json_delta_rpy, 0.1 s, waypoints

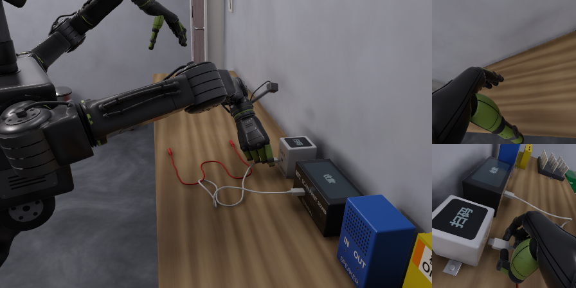R 593 -187 33, 32 -20 -92, -45 -89 4, 5, tips 14 33 106, 18 61 109, 6 45 63, -10 43 56, -22 42 51. L 516 271 286, 0 0 -100, -100 0 0, 96, tips 15 12 123, 21 -106 124, 4 -106 125, -13 -107 122, -28 -104 102. Base. Camera 11 -864 512, 47 77 -43, 85 -52 0

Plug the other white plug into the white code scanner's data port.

{"right": {"position": {"x": 1.4, "y": -0.7, "z": 0.1}, "rotation": {"roll": 0.4, "pitch": 0.4, "yaw": 0.8}, "grip": 0.00, "thumb": {"thumb_x": 7.0, "thumb_y": 21.0, "thumb_z": -13.0}, "index": {"index_x": 4.5, "index_y": -22.4, "index_z": -16.6}, "middle": {"middle_x": 0.0, "middle_y": -0.8, "middle_z": 0.6}, "ring": {"ring_x": 0.2, "ring_y": -0.1, "ring_z": -0.2}, "little": {"little_x": 0.6, "little_y": -0.7, "little_z": 1.0}}, "left": {"position": {"x": 0.0, "y": -0.7, "z": 0.6}, "rotation": {"roll": 0.1, "pitch": -0.1, "yaw": 0.0}}, "base": {"forward": 0.6, "left": -0.1, "turn_left": 0.0}}
